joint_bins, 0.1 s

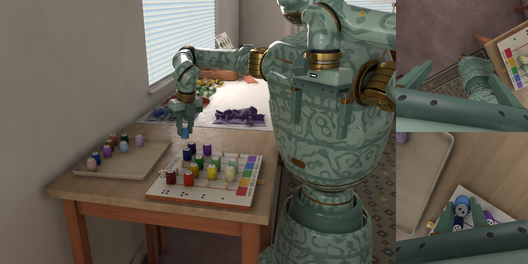R joints 109 65 -95 131 -134 118 -63, 418 -296 97, 0 -16 -99, -100 2 0, 30. L joints 149 62 -104 123 163 -125 105, 405 271 276, 0 0 -100, 0 -100 0, 110. Torso joints 188. Base. Camera 968 746 524, -47 -81 -35, -86 51 -3

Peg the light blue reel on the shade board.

125 114 131 132 128 131 145 56 128 128 128 128 128 128 128 255 128 128 128 128
